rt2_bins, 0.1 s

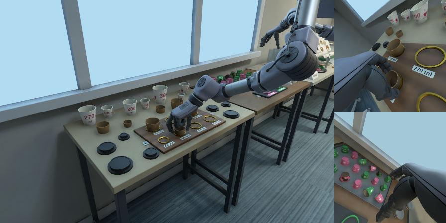R 403 -361 279, 0 0 -100, 100 0 0, 96, tips 15 -12 123, 26 105 124, 5 106 125, -16 106 122, -40 102 103. L 284 585 37, 0 0 -100, -49 -87 0, 52, tips 15 -13 124, 23 -80 126, 5 -79 125, -11 -40 64, -27 -37 58. Base. Camera -306 1145 514, 69 -58 -44, -64 -77 0

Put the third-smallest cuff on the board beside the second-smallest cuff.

0 128 128 128 128 128 128 0 128 128 128 128 128 128 128 128 128 128 128 128 128 128 128 128 128 128 128 128 128 88 128 128 128 128 128 128 128 128 128 128 128 128 128 128 129 128 128 128
